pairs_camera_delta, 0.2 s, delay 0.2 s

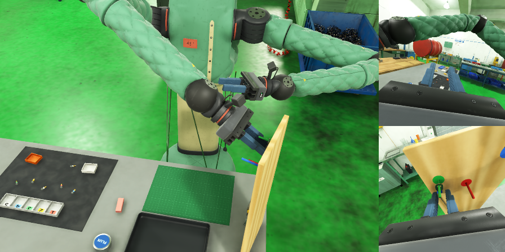R 193 54 834, 77 64 0, -48 57 -67, 19. L 112 -132 1022, -95 -1 -30, -23 -60 76, 32. Camera 925, 0 -77 -64

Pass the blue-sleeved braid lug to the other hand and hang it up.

R: position x=-4 y=-1 z=+1 rotation rx=+0.0 ry=-0.1 rz=+0.0 grip=+17 | L: position x=+0 y=+0 z=+0 rotation rx=-0.1 ry=+0.0 rz=+0.0
